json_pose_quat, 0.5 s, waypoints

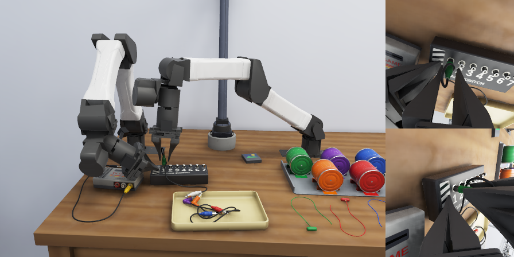R 288 -191 40, -24 76 -61, -19 57 80, 0. L 271 -167 64, 20 -8 -98, -10 99 -10, 21. Camera 1142 -29 426, -95 -6 -30, -7 100 0
{"right": {"position": [0.288, -0.191, 0.040], "rotation": [0.065, 0.141, -0.885, -0.439], "gripper": 0.000}, "left": {"position": [0.271, -0.167, 0.064], "rotation": [0.098, -0.054, 0.993, -0.044], "gripper": 0.021}}

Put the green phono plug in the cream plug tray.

{"right": {"position": [0.289, -0.191, 0.040], "rotation": [0.070, 0.139, -0.885, -0.439]}, "left": {"position": [0.270, -0.166, 0.053], "rotation": [0.107, 0.008, 0.993, -0.045]}}
